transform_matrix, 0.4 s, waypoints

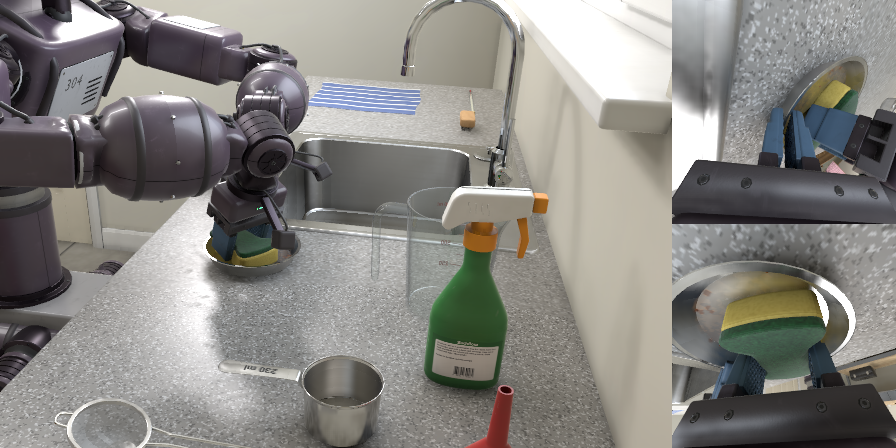R 628 -330 935, -27 21 -94, -60 -80 -1, 44. L 639 -265 935, 9 -57 -82, 14 -80 58, 7. Camera 888 -1165 1362, -13 90 -41, 99 16 4
right matrix: 0.756 -0.595 -0.271 0.628 -0.557 -0.803 0.211 -0.330 -0.344 -0.009 -0.939 0.935; gripper: 0.044
left matrix: 0.985 0.145 0.089 0.639 0.170 -0.804 -0.570 -0.265 -0.011 0.576 -0.817 0.935; gripper: 0.007

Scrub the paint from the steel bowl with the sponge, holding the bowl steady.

right matrix: 0.755 -0.594 -0.278 0.659 -0.556 -0.805 0.209 -0.331 -0.348 -0.004 -0.938 0.934; gripper: 0.042
left matrix: 0.985 0.147 0.095 0.641 0.175 -0.804 -0.568 -0.264 -0.007 0.576 -0.818 0.935
